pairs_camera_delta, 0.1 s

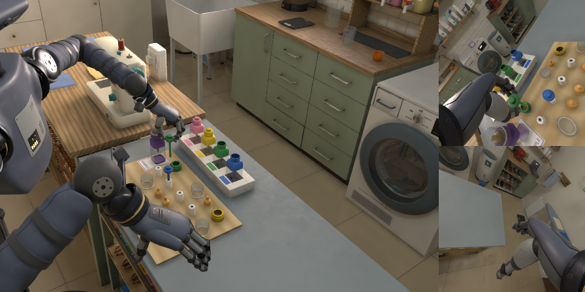R -89 203 767, -4 82 57, 100 -1 7, 96, tips 15 -12 123, 21 106 124, 4 106 125, -13 107 122, -28 104 102. L -173 -31 1454, -3 82 57, -100 1 -8, 27, tips 14 -24 124, 24 -66 126, 6 -67 125, -10 -40 62, -21 -40 56. Base. Camera 987, 4 -82 -57

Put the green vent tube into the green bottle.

R: position x=+1 y=+0 z=+0 | L: position x=+47 y=-20 z=-4 rotation rx=+0.0 ry=-1.3 rz=-0.8 grip=-15 thumb thumb_x=+2 thumb_y=-13 thumb_z=-3 index index_x=-1 index_y=+8 index_z=-2 middle middle_x=+0 middle_y=+5 middle_z=-2 ring ring_x=+0 ring_y=+0 ring_z=-3 little little_x=+0 little_y=+0 little_z=-2 | base forward=+0 left=+0 turn_left=+0.0
